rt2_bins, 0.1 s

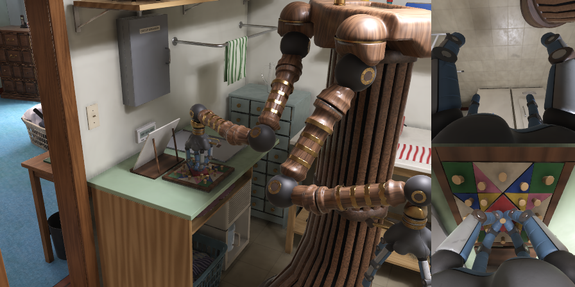R 477 -371 46, 0 0 -100, 100 5 0, 8, tips 0 -14 180, 13 0 179, 0 14 179, -15 0 179. L 80 623 136, 0 0 -100, 0 -100 0, 195, tips 0 110 179, 110 0 179, 0 -110 179, -110 0 179. Base. Camera 823 1430 959, -21 -89 -39, -97 23 1

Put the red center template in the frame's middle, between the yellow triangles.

0 128 128 126 128 128 128 255 128 128 128 128 128 128 128 128 128 128 128 128 128 128 128 128 128 128 0 128 128 128 128 128 128 128 128 128 128 128 128 128 128 128
